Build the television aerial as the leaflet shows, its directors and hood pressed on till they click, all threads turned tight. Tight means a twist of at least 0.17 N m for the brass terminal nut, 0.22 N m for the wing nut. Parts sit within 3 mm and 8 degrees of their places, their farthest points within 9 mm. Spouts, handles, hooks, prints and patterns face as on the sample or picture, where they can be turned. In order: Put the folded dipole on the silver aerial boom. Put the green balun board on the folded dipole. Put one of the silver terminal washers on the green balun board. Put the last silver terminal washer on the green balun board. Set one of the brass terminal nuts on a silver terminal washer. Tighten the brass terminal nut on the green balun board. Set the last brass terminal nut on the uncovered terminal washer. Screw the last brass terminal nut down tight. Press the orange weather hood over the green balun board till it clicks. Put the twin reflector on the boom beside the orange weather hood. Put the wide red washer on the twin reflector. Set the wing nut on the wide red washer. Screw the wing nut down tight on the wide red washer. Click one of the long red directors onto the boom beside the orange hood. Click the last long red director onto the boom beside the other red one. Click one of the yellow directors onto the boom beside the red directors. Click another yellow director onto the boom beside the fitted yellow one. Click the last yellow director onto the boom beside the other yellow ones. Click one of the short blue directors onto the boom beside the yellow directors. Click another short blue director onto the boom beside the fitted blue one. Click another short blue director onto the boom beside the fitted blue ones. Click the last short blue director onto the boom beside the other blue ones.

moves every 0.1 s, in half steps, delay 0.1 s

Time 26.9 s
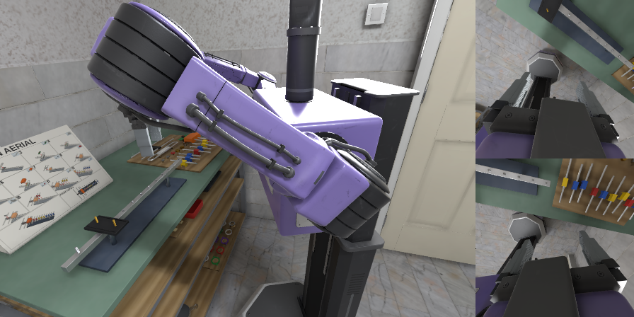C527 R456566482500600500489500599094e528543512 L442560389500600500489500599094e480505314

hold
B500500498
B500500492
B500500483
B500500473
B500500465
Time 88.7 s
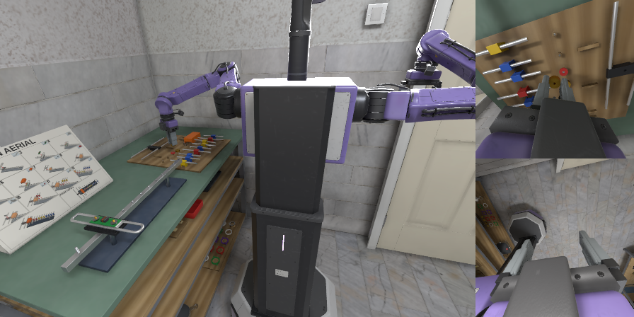C527 R673566476500600500596500473094e674542398 L409613520500600501426499568023e488532533

L479464308498424499500e413482483
L479468308498420499500e399486476
L477472308500418500500e384494470
L478474306500416500500e374496459
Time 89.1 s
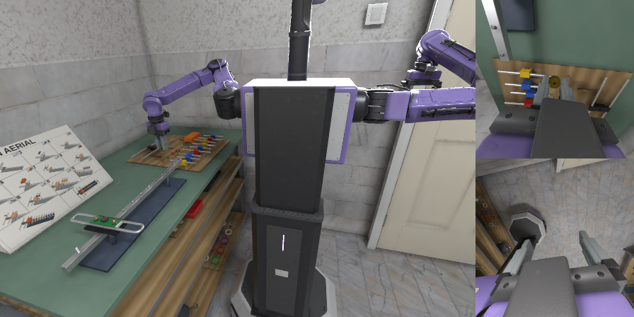C527 R673566476500600500596500473094e674542398 L406607491500600501406500535023e476528530

L479476304500414500500e364502446
L479478304498414499500e359504428
L479480304497414501500e360512415
L479484304497414501500e363522401
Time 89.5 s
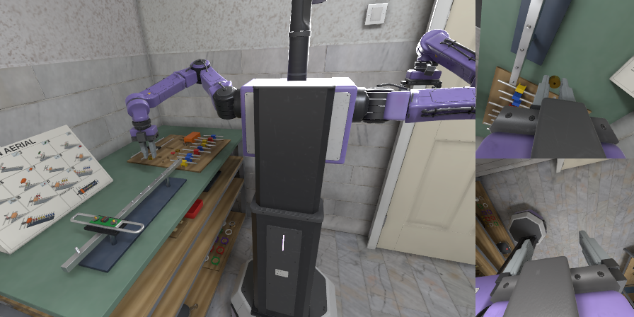C527 R673566476500600500596500473094e674542398 L403603461500600501400500491023e456527523

L479486304497416501500e367532385
L477488303498418499500e375544374
L477492303498422499500e385558361
L477494303498424499500e397576348
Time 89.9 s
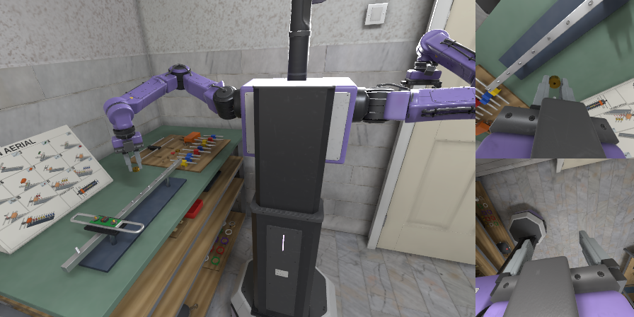C527 R673566476500600500596500473094e674542398 L399601432500600501414500448023e435531506

L479500304497430501500e410604339
L478506306497434501500
L480510316497444501500
L482514334499454502500e475582335
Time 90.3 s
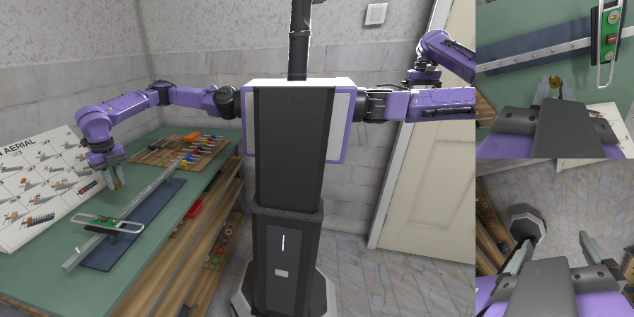C527 R673566476500600500596500473094e674542398 L396601402500600501441500420023e420545482

L487514367499466502500e492548367
L491512404499476502500e500526402
L493506442
hold
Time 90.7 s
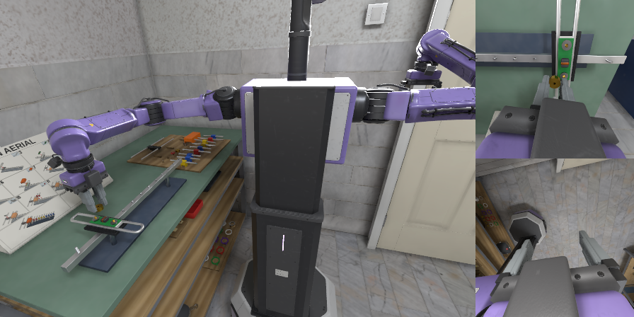C527 R673566475500600500596500473094e674542398 L394603380500600500459500409023e417555460

L496502489
hold
hold
hold
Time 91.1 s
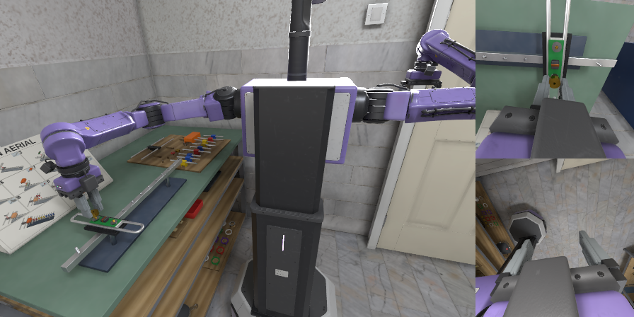C527 R673566476500600500596500473094e674542398 L393603376499600500462500408023e418556456

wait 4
L497504501
L497506501501498498500
L497510501
L500510500
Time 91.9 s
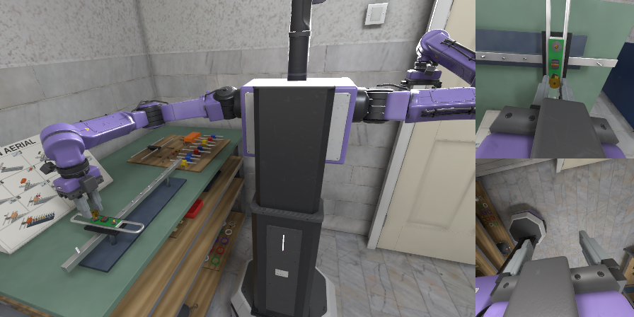C527 R673566476500600500596500473094e674542398 L393604376500600500462500407023e418556456

L500512500500500500500
L500512500
L500512500
L500510500
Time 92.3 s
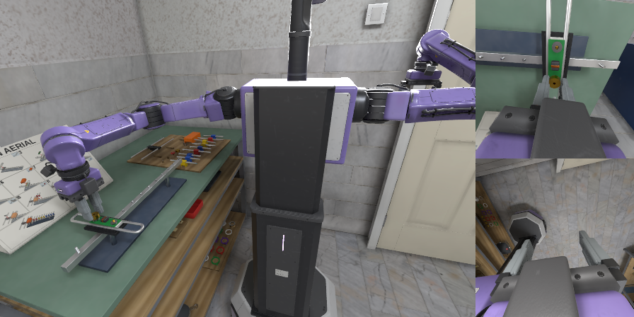C527 R673566476500600500596500473094e674542398 L393606376500600500462500407023e418557456

L500500500
hold
hold
hold
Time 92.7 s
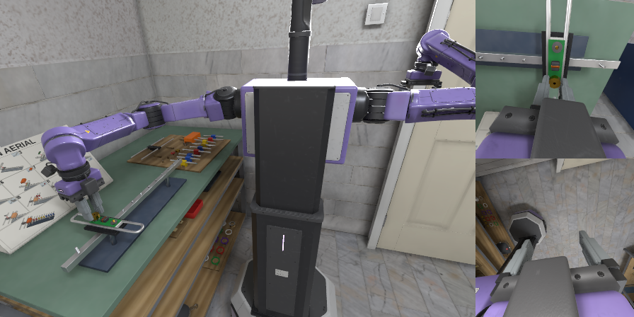C527 R673566476500600500596500473094e674542398 L393606376500600500462500407023e418557456

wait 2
L498500499500546500500
L498500499500592500500
L498500499500634500500
L498500499500650500500
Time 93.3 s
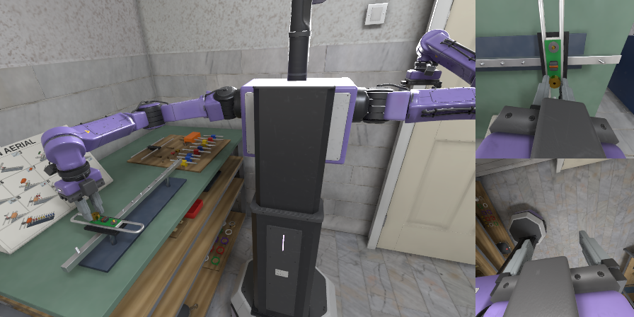C527 R673566476500600500596500473094e674542398 L393606376500600500447500415023e418557456

L498500499500654500500
L498500499500656500500
L498500499500656500500
L497500501500658500500
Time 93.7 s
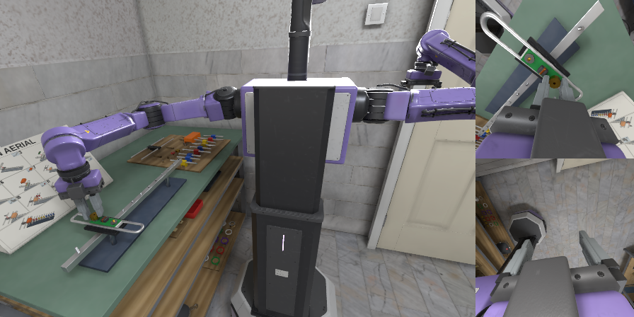C527 R673566476500600500596500473094e674542398 L393606376500600500402500479023e418557456

L497500501500658500500
L497500501500658500500
L497500501500658500500
L497500501500658500500
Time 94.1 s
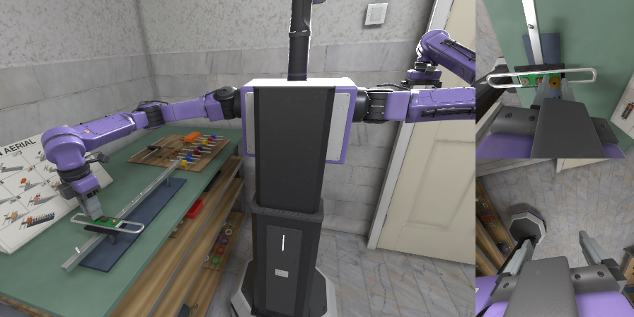C527 R673566476500600500596500473094e674542398 L393606376500600500419500558023e418557456

L497500501500658500500
L497500501500658500500
L499500502500658500500
L499500502500658500500
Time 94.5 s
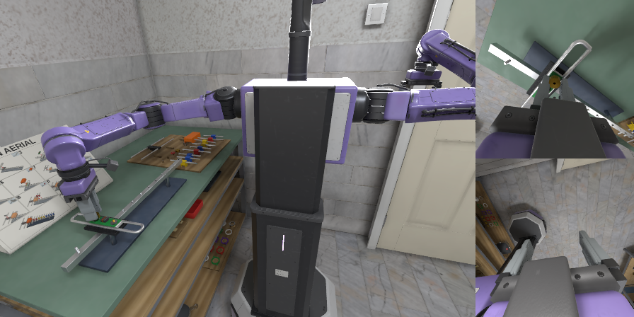C527 R673566476500600500596500473094e674542398 L393606376500600500489500599023e418557456

L499500502500656500500
L499500502500656500500
L499500502500656500500
L500500500500652500500
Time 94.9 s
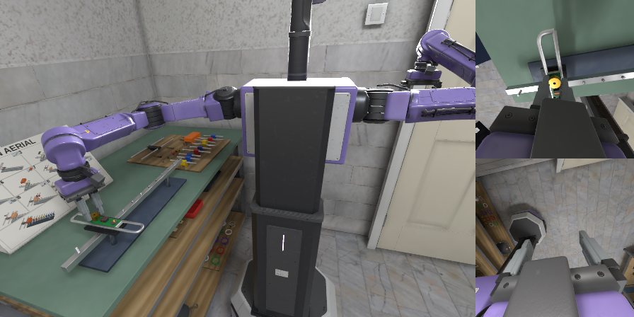C527 R673566476500600500596500473094e674542398 L393606376500600500566500575023e418557456

L500500500500620500500
L500500500500582500510
L500500500500544500500
hold
